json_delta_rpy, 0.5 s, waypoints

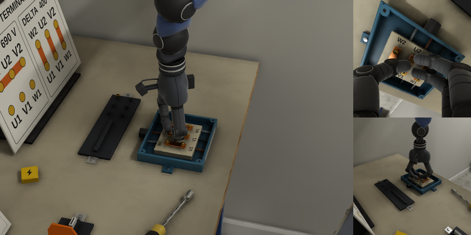R 681 -179 833, -3 -4 -100, 80 -60 0, 1, tips 0 -13 160, 15 12 161, -15 10 160. Base. Camera -25 680 1718, 50 -62 -60, -77 -64 2

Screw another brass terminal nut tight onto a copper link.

{"arm": {"position": {"x": -2.1, "y": 3.3, "z": -1.4}, "rotation": {"roll": -0.4, "pitch": 0.0, "yaw": -29.8}, "grip": 0.00, "thumb": {"thumb_x": 0.0, "thumb_y": 15.1, "thumb_z": -11.7}, "index": {"index_x": 0.0, "index_y": -13.7, "index_z": -8.4}, "middle": {"middle_x": 0.0, "middle_y": -10.9, "middle_z": -7.0}}, "base": {"forward": -0.1, "left": 0.1, "turn_left": 0.0}}
